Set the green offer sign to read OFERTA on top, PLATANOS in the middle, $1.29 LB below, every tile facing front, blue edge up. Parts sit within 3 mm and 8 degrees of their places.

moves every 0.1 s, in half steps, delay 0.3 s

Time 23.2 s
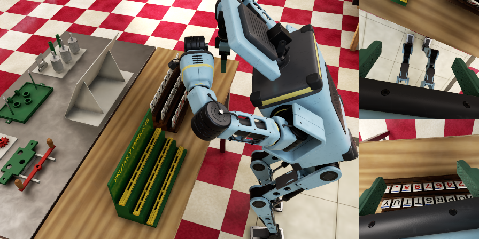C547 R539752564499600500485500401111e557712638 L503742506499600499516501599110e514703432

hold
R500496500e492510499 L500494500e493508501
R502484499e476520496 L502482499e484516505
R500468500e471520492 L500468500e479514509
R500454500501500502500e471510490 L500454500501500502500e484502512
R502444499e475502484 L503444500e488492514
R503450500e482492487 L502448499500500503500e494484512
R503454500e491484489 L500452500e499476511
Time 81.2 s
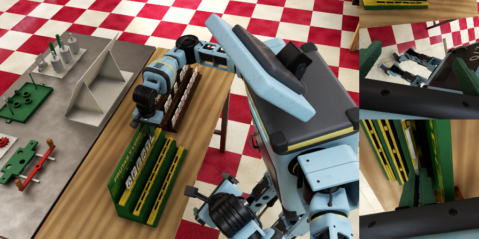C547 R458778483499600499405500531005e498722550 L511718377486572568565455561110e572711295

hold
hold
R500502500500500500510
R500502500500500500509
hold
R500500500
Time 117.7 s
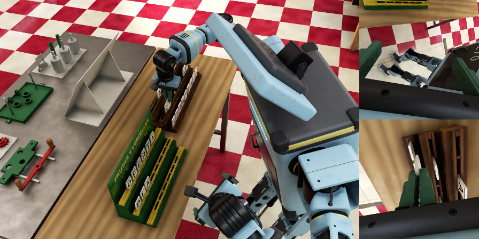C547 R474775527500600499405500530005e532717578 L511718377486572568565455561110e573711295

R475500369
R477500368e414518405
R477502368
R475502369
R475508372
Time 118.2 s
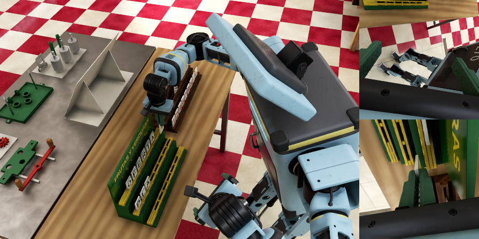C547 R467775492500600498405501531005e507727559 L511718377486572568565455561110e573711295

R478518379
R481534402
R487546429
R493546462
R499536486
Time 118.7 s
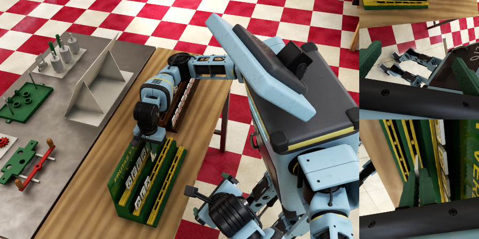C547 R461777457501600498405501531005e489731530 L511718377486572568565455561110e572711295

R499520498
hold
hold
hold
hold
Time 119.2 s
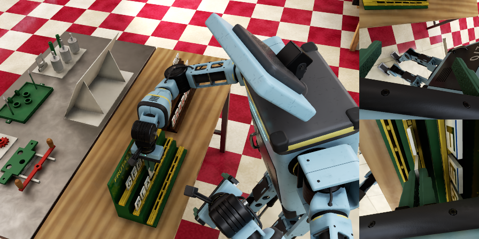C547 R459786447500600498405501531005e488735520 L511718377486572568565455561110e573711295

hold
hold
R501500502
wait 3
R499502498501500502500
R500506497
R502510499503500500500
R502512499
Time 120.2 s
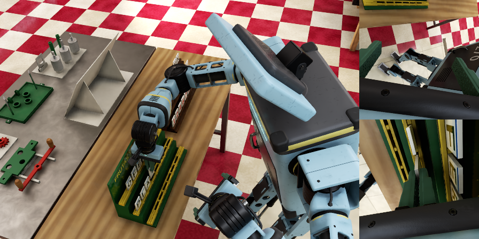C547 R459786447500600498405501531005e488735520 L511718377486572568565455561110e573711295

R500512500501500502500
R500512500
R500512500
R500512500
R500510500
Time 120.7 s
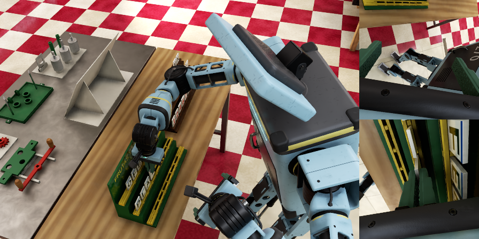C547 R459789447499600499405500531005e488736519 L511718377486572568565455561110e573711295

R500510500
R500508500
hold
hold
hold
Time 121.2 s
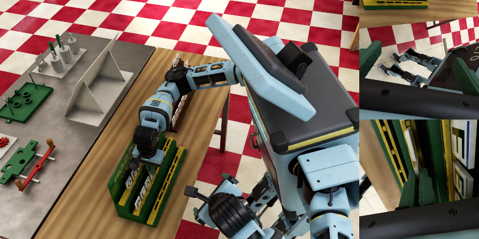C547 R459792447499600499405499531005e488738519 L511718377486572568565455561110e573711295

R500502500500500500510
R500502500500500500509
hold
hold
hold
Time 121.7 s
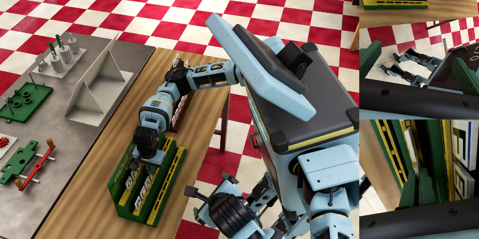C547 R459792447499600500405499531005e488738519 L511718377486572568565455561110e573711295

hold
R500498500
R500480500
R501456504
R504434525
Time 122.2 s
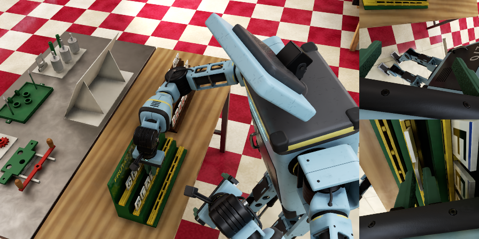C547 R459792447499600500405499531014e488738519 L511718377486572568565455561110e573711295

R508428552499500498507
R514444586
R520468612
R524486627
R524490627500500500493
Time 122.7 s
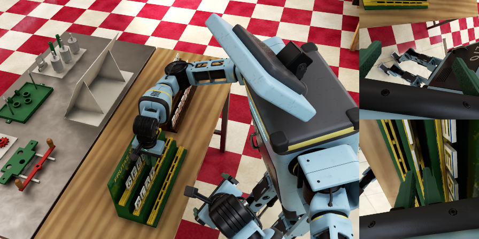C547 R460780452499600499405499531014e488732525 L511718377486572568565455561110e573711295

R524492627
R520492627
R515494628
R510494628500498497507
R502494628
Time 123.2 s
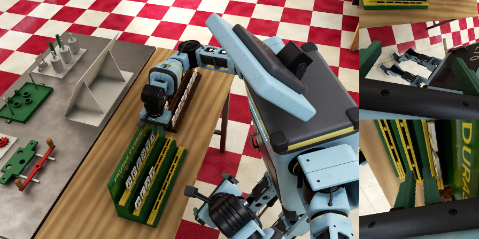C547 R466775481498600499405499531014e502728554 L511718377486572568565455561110e573711295

R495494629500500500500
R490492628
R482494629
R479498624
R479504619
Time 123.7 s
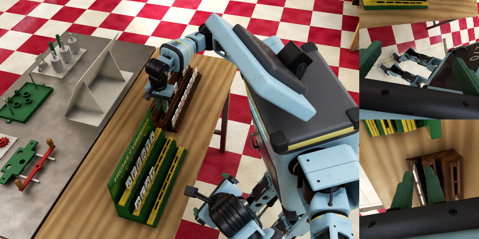C547 R468773519499600498405499530021e524721573 L511718377486572568565455561110e573711295

R484514602
R487522580
R492528547
R496528521
R498518507
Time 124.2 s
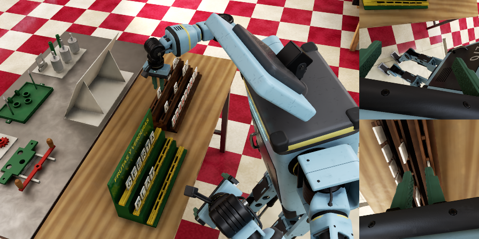C547 R463774550499600498405499530021e535716579 L511718377486572568565455561110e573711295

hold
hold
hold
hold
hold
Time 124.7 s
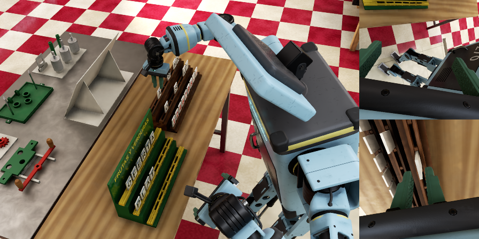C547 R461779557499600499405499530021e536717580 L511718377486572568565455561110e573711295

R500500497
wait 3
R500510500500498497500
R499522498
R497530500
R498528501
R500520500
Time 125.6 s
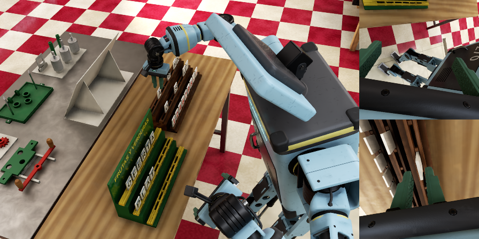C547 R461779557499600499404500530021e535717579 L511718377486572568565455561110e573711295

R500512500500500500480
R500504500
hold
hold
R500496500
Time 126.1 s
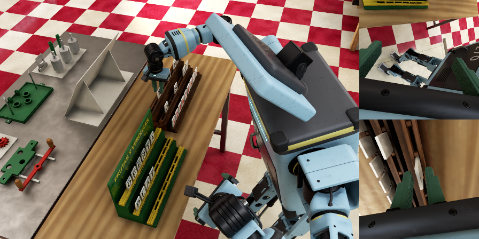C547 R461785557500600499404500529020e534719579 L511718377486572568565455561110e573711295

R500478500
R499456496
R504432476
R509422450e494482499
R514446412
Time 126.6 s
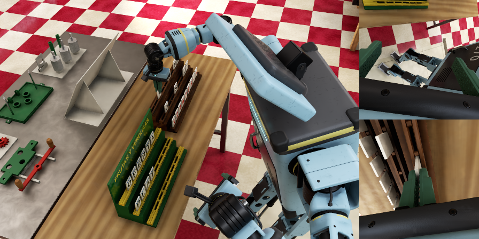C547 R461784557500600499404500529005e535718579 L511718377486572568565455561110e573711295

R519480383
R522504370
R521510369498502501500
R518514368
R512514368e429526452
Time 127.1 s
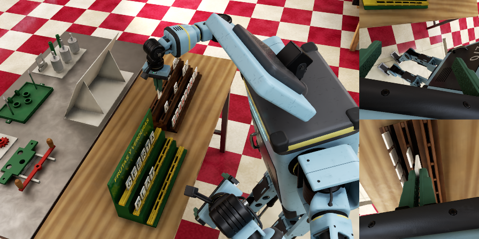C547 R464770543500600499404500529005e532716578 L511718377486572568565455561110e572711295

R503516365e419526440
R495514366
R491516367
R485516369
R482520371500502500500
